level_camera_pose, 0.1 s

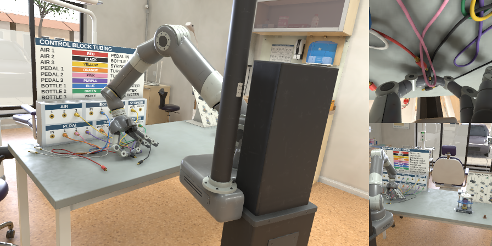R -194 427 1080, 37 91 -22, 68 -10 72, 5, tips 0 -16 158, 30 124 157, 0 12 161, -30 124 158. Base. Camera 1283, 2 24 97, 100 -10 0
R451607520537591478568490572005t500500500i500500500m500500500r500500500 B500500500

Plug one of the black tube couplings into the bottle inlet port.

R451600520539590481560490579000t500516490i500501499m500473481r500503497
